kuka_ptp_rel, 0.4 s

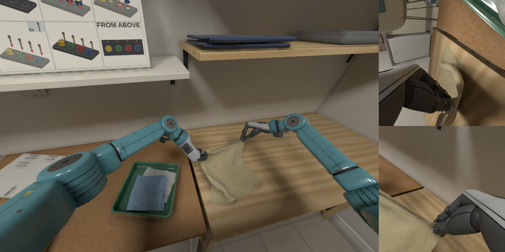R joints 33 52 -11 82 85 -62 -16, 558 -383 144, 5 38 -93, 95 27 16, 0, tips 15 45 125, 22 52 126, 2 46 125. L joints 80 -4 -82 49 113 -64 -149, 522 -156 132, 37 -67 -64, 93 23 29, 0, tips 13 -42 125, 21 -50 126, 3 -50 125. Torso joints 284. Base. Head -12 38. Camera 162 -18 592, 77 -16 -62, -21 -98 0

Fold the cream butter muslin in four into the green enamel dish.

R: PTP_REL {A1 2.90, A2 -1.38, A3 -1.12, A4 -2.76, A5 -0.95, A6 -0.20, A7 -0.76}
L: PTP_REL {A1 0.64, A2 -1.20, A3 0.77, A4 -2.98, A5 -0.11, A6 0.10, A7 0.39}
